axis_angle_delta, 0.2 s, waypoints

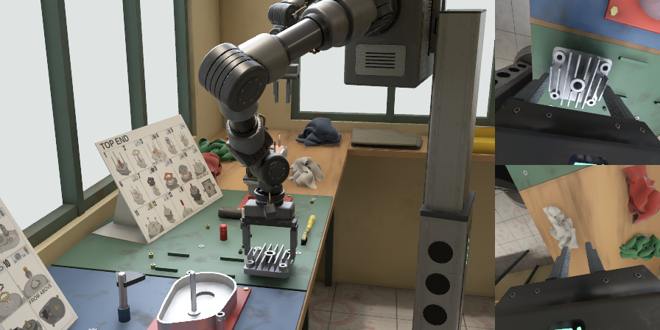R 490 -308 1090, 0 0 -100, 98 18 0, 30. L 236 392 855, -1 0 -100, 98 19 -1, 99. Base. Camera -261 1545 1435, 41 -87 -28, -90 -43 -1

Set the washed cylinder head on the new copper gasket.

right position: 0.0 -0.1 0.0; rotation: 0.86 0.01 -0.51 0.2
left position: 1.7 -2.6 2.9; rotation: 0.00 0.00 -1.00 9.0; gripper: 9.5
base: 0.0 0.0 0.0
